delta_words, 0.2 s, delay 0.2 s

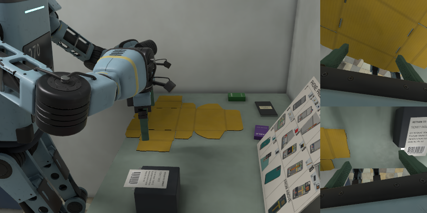R -72 415 787, 0 100 0, 6 0 -100, 110. L -66 470 1156, 4 100 0, 6 0 -100, 110. Base. Camera 577, -3 41 91, 100 6 0

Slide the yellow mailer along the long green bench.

R left 1 up 1 away 1 tipaway 0 L right 35 up 14 away 52 tipaway 1 tipright 15 close 30 B500500500
